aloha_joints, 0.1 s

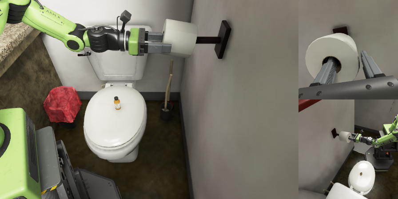R joints 25 79 -46 96 41 -2 -97, 144 -560 957, -45 -89 -6, -89 45 0, 58. Torso joints 189. Camera -343 -255 1276, 63 -31 -72, -45 -89 -1
[0.441, 1.381, -0.798, 1.673, 0.720, -0.038, -1.689, 0.62, 0.189]

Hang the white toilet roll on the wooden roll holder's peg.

[0.441, 1.379, -0.798, 1.682, 0.720, -0.044, -1.686, 0.62, 0.189]
